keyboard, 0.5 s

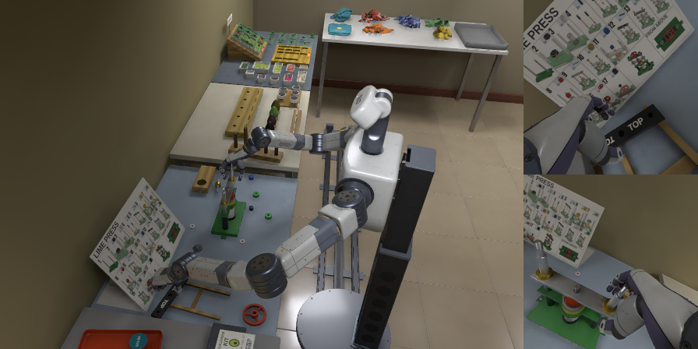R -108 1142 1439, -9 96 -26, -99 -5 14, 50, tips 15 14 124, 24 79 125, 6 79 125, -10 40 65, -22 39 57. L -313 1264 939, 0 100 0, 92 0 -40, 59, tips 15 -10 124, 24 -84 125, 6 -84 125, -10 -40 66, -21 -39 60. Base. Camera 2088, 1 62 79, 100 -2 0

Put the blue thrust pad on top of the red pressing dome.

R> d9 r18 w30 i2 e4 ring 0 0 1 little 0 0 2
